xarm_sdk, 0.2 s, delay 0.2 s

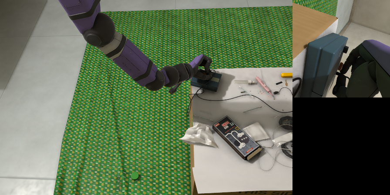R 463 129 351, 89 1 -45, -3 100 -3, 0, tips 17 39 102, 20 55 102, 7 34 80, -8 29 70, -18 30 62. Base. Camera 333 -661 1224, -12 60 -79, 99 8 -9
arm.set_servo_cartesian([462.6, 128.7, 350.6, -176.0, 63.4, -174.6])
arm.set_gripper_position(0)
arm.move_thumb(17.5, 38.6, 102.4)
arm.move_index(19.7, 55.0, 102.1)
arm.move_middle(6.6, 34.0, 79.9)
arm.move_ring(-8.3, 29.0, 69.7)
arm.move_little(-17.9, 30.5, 62.2)
base.move(0.0, 0.0, 0.0)

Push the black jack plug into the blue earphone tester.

arm.set_servo_cartesian([453.5, 128.8, 363.5, -175.9, 63.4, -174.5])
arm.set_gripper_position(36)
arm.move_thumb(17.5, 30.6, 104.4)
arm.move_index(17.7, 64.2, 104.7)
arm.move_middle(6.6, 36.0, 86.9)
arm.move_ring(-8.3, 30.9, 75.4)
arm.move_little(-18.0, 31.9, 67.3)
base.move(0.0, 0.2, 0.0)
